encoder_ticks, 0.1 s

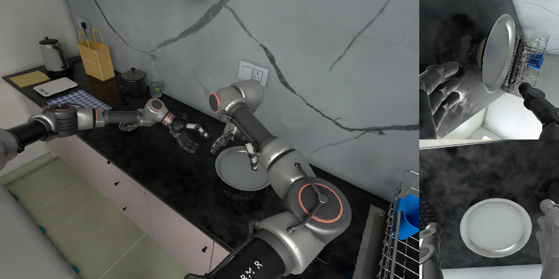R joints 95 21 -86 87 95 -96 -24, 649 -104 272, 0 0 -100, 0 100 0, 126, tips 0 -75 145, 23 74 147, 0 74 147, -23 74 147. L joints 66 35 -83 61 -41 43 -81, 736 114 154, 30 -82 -49, 16 -46 87, 80, tips 0 50 145, 23 -48 147, 0 -48 147, -23 -48 147. Torso joints 763. Camera 137 -342 817, 63 42 -65, 60 -80 6
3133,2285,1070,3033,3126,953,1776,126,0,-75,145,23,74,147,0,74,147,-23,74,147,2804,2449,1104,2738,1586,2532,1126,80,0,50,145,23,-48,147,0,-48,147,-23,-48,147,763

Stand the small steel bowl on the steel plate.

3134,2285,1070,3033,3126,953,1777,126,0,-75,145,23,74,147,0,74,147,-23,74,147,2839,2500,1069,2769,1543,2541,1179,102,0,63,145,23,-61,147,0,-61,147,-23,-61,147,763
